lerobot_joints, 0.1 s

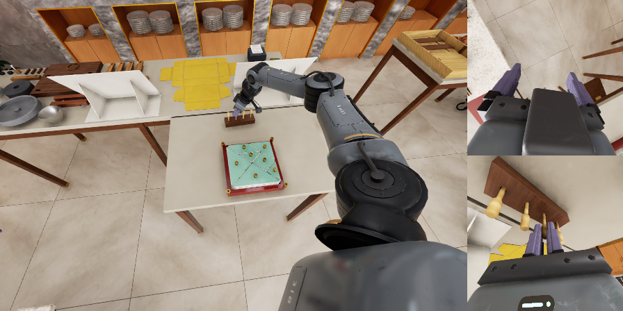R joints 62 70 -79 52 -51 9 73, 518 -679 78, 37 1 -93, -2 100 0, 13. L joints 55 -1 -2 63 2 -87 0, 774 227 284, 50 0 -87, 0 -100 0, 94. Torso joints 455. Base. Head -61 58. Camera 193 -60 773, 25 -46 -85, -88 -48 0
{"right_j1.pos": 61.6, "right_j2.pos": 69.8, "right_j3.pos": -79.2, "right_j4.pos": 52.3, "right_j5.pos": -50.6, "right_j6.pos": 9.3, "right_j7.pos": 72.6, "right_grip.pos": 14, "left_j1.pos": 54.7, "left_j2.pos": -1.1, "left_j3.pos": -1.9, "left_j4.pos": 62.5, "left_j5.pos": 2.2, "left_j6.pos": -87.3, "left_j7.pos": 0.1, "left_grip.pos": 100, "t1.pos": 454.5, "forward.pos": 0.0, "left.pos": 0.0, "turn_left.pos": 0.0, "pan.pos": -61.2, "tilt.pos": 58.4}

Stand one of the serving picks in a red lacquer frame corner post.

{"right_j1.pos": 61.5, "right_j2.pos": 69.9, "right_j3.pos": -79.2, "right_j4.pos": 52.4, "right_j5.pos": -50.6, "right_j6.pos": 9.2, "right_j7.pos": 72.7, "right_grip.pos": 0, "left_j1.pos": 54.7, "left_j2.pos": -1.1, "left_j3.pos": -1.9, "left_j4.pos": 62.5, "left_j5.pos": 2.2, "left_j6.pos": -87.3, "left_j7.pos": 0.1, "left_grip.pos": 100, "t1.pos": 454.5, "forward.pos": 0.0, "left.pos": -0.1, "turn_left.pos": 0.0, "pan.pos": -61.1, "tilt.pos": 58.4}
